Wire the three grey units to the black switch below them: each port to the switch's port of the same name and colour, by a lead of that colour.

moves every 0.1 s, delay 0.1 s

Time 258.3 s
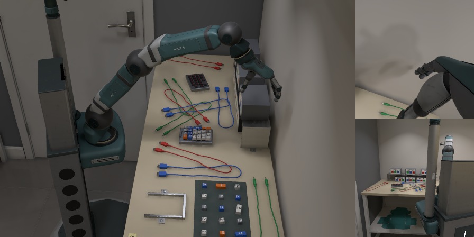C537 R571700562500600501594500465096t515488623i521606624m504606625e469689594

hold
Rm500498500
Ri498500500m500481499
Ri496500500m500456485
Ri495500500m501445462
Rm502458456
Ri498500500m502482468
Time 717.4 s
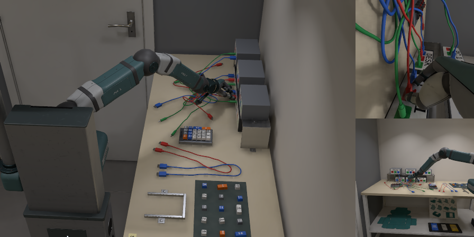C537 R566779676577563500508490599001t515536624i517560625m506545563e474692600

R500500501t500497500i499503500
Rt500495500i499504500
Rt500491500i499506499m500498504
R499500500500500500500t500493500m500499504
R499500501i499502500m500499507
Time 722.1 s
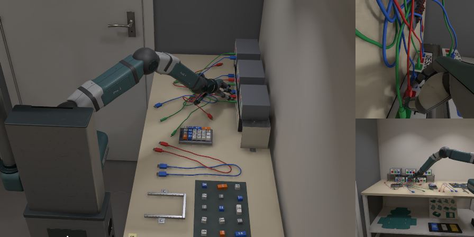C537 R564779676577563501507490599013t515527624i515568626m506544574e473691600

hold
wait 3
R495494500t500499500
R490486500500499500500
R484478500500498500500
R480476500
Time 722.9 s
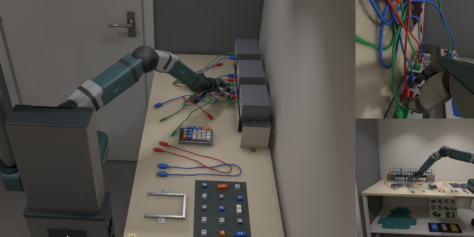C537 R562776676577563501507490599014t515527624i515567626m506544574e472688600

R481478501500498500500
R485483501
R492491500499499501500
R497497500
R500499500500500500500
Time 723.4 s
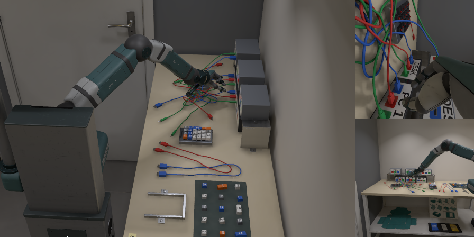C537 R554767676577564503504490599014t515526624i515567626m506544574e467677598

hold
R500500500
hold
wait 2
R500500501
hold
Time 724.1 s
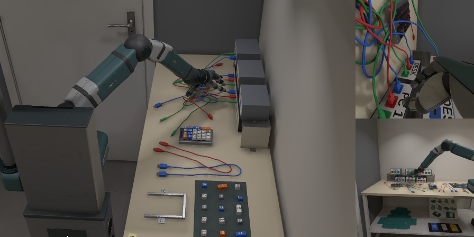C537 R554767676577564503504490599014t515526624i515567626m506544574e467677599

hold
hold
R499492503499499500500t500496500i500504500
R498482508
R496469514499498501500
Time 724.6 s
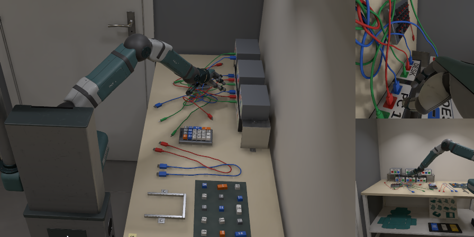C537 R554765678577564504503491599016t515525624i515569626m506544574e467676599

R494463517498497501500
R494458520497497501500
R495459519497497502500
R496465516
R497475512499498501500
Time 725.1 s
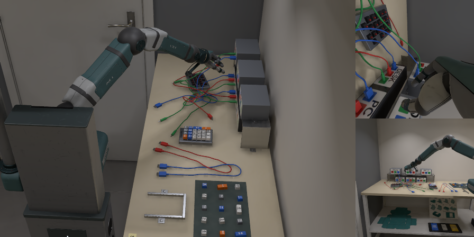C537 R552744687575566505499494600020t515523624i515571626m506544574e461669598

R498487507
hold
R500500500
hold
B501500500
B507500500
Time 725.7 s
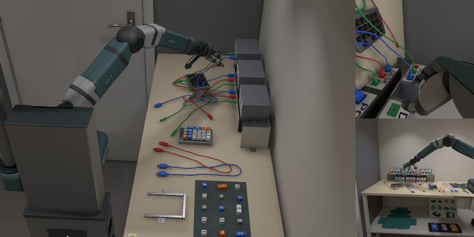C537 R551741689575566505498495600020t515523624i515571626m506544574e461668598

R500500500 B519500500
B533500500
B546500500
B556500500
B562500500
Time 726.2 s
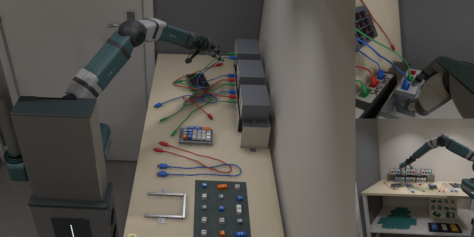C537 R552741703575566505498495600020t515523624i515571626m506544574e461668610

B566500501
B565500501
B563500500
B556500500
B547500500
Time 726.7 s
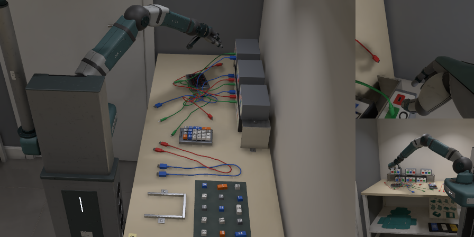C537 R554741736575566505498495600020t515523624i515571626m506544574e463668642

B534500500
B520500500
hold
hold
hold
